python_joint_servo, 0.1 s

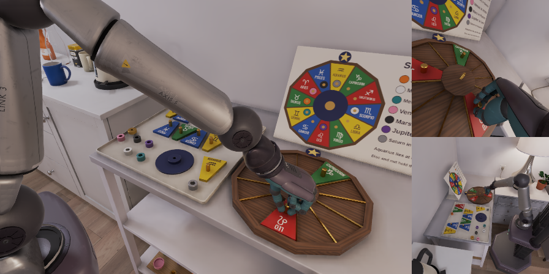R joints 3 25 -34 107 13 15 4, 497 -277 43, 0 -1 -100, 70 -71 1, 4, tips 15 35 124, 24 55 126, 6 53 126, -10 42 59, -22 40 54. Torso joints 469. Base. Camera 133 -420 462, 56 62 -55, 73 -69 -3
arm.servo_j([0.050, 0.438, -0.589, 1.871, 0.225, 0.269, 0.077])
arm.gripper.move(0.004)
arm.move_thumb(0.015, 0.035, 0.124)
arm.move_index(0.024, 0.055, 0.126)
arm.move_middle(0.006, 0.053, 0.126)
arm.move_ring(-0.010, 0.042, 0.059)
arm.move_little(-0.022, 0.040, 0.054)
torso.move(0.469)
base.move(0.000, 0.000, 0.000)

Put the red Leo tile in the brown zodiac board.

arm.servo_j([0.046, 0.436, -0.593, 1.870, 0.223, 0.273, 0.080])
arm.gripper.move(0.008)
arm.move_thumb(0.015, 0.032, 0.124)
arm.move_index(0.024, 0.058, 0.126)
arm.move_middle(0.006, 0.056, 0.125)
arm.move_little(-0.021, 0.040, 0.054)
